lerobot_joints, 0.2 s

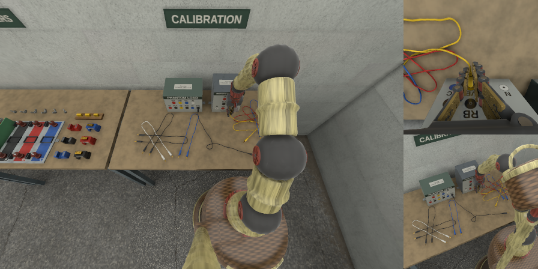R joints 7 31 28 87 0 29 -4, 647 -72 59, 8 -1 -100, 5 100 0, 8. Torso joints 273. Base. Camera 43 185 925, 46 -5 -88, -10 -100 0
{"j1.pos": 6.9, "j2.pos": 30.6, "j3.pos": 28.2, "j4.pos": 86.9, "j5.pos": 0.4, "j6.pos": 29.3, "j7.pos": -4.4, "grip.pos": 6, "t1.pos": 272.9, "forward.pos": 0.0, "left.pos": 0.0, "turn_left.pos": 0.0}

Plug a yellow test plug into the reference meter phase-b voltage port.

{"j1.pos": 6.9, "j2.pos": 30.9, "j3.pos": 28.0, "j4.pos": 86.1, "j5.pos": 0.4, "j6.pos": 28.2, "j7.pos": -4.4, "grip.pos": 0, "t1.pos": 272.9, "forward.pos": 0.1, "left.pos": -0.1, "turn_left.pos": 0.0}
